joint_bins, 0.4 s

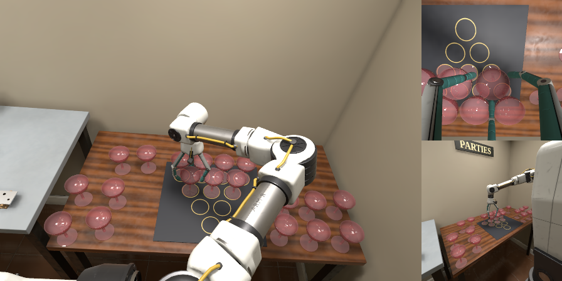R joints 99 41 -111 102 92 -73 0, 600 -193 875, 0 0 -100, 50 86 0, 86, tips 0 -49 199, 43 25 199, -43 24 199. Torso joints 357. Base. Camera -76 -215 1733, 71 -4 -70, 1 -100 7

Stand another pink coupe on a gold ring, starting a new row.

145 154 135 139 139 109 112 128 128 128 128 128 128 128 128 128 128 128 128 128 128
